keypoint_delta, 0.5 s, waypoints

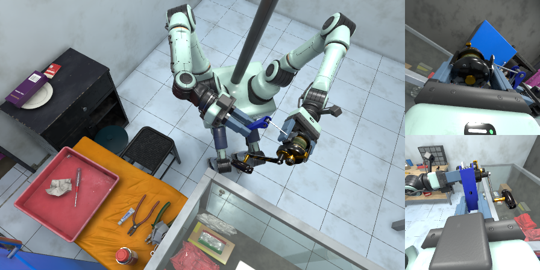R 159 653 379, 84 18 -52, -50 -15 -85, 26. L 280 650 317, -51 -16 -84, -73 -45 52, 76. Camera 1158, 4 88 47, 100 -4 0

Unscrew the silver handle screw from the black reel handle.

R481458512486498476512506521 L501499500529515479472480521
